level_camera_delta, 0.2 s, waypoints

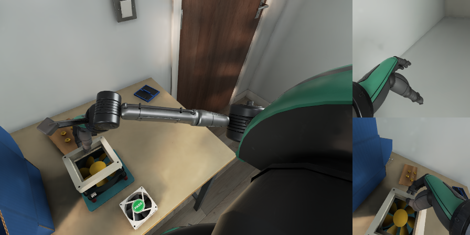R -254 442 272, -23 94 -23, -64 3 77, 8, tips 14 33 124, 23 57 125, 6 57 125, -10 43 56, -22 42 51. L -579 -175 -56, -56 -15 81, 77 27 58, 96, tips 15 12 123, 21 -106 124, 4 -106 125, -13 -107 122, -28 -104 102. Base. Head -39 46. Camera 567, 3 75 66, 100 -4 0

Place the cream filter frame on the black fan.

R502501500500500500492t503525490i498487495m499488494r500500500l500500500 L500500500500500501500 B499500500
